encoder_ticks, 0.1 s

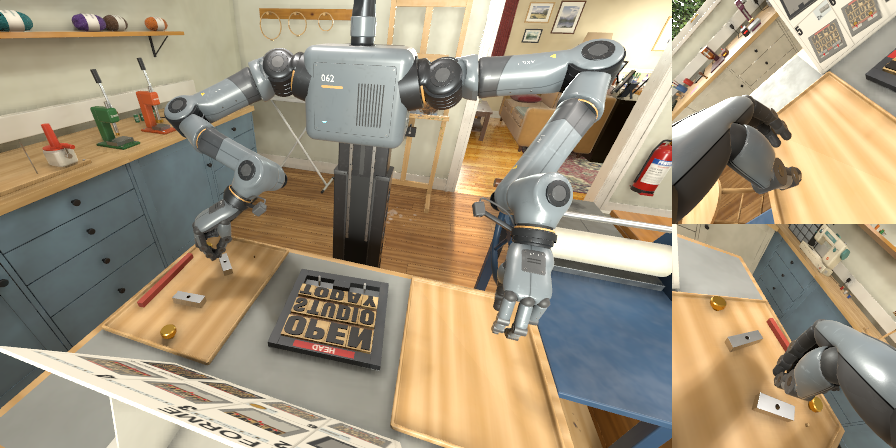R joints 41 61 -71 125 25 -105 128, 490 -229 81, 4 -6 -100, 57 -82 8, 0, tips 17 43 122, 24 53 124, 6 50 124, -13 40 63. L joints 33 103 -66 123 40 -28 66, 513 388 113, 0 0 -100, -100 1 0, 39, tips 16 -18 124, 26 -74 125, 6 -74 125, -13 -40 66. Torso joints 748. Base. Camera 945 201 538, -80 -23 -55, -29 96 2
2514,2742,1235,3475,2331,857,3503,0,17,43,122,24,53,124,6,50,124,-13,40,63,2420,3218,1294,3442,2505,1725,2798,39,16,-18,124,26,-74,125,6,-74,125,-13,-40,66,748,0,0,2048

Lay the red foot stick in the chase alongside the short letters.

2506,2747,1247,3467,2341,853,3514,0,17,38,122,25,58,125,6,56,124,-13,40,63,2420,3218,1295,3443,2505,1724,2798,39,17,-19,124,26,-74,125,6,-74,125,-13,-40,66,748,0,0,2048
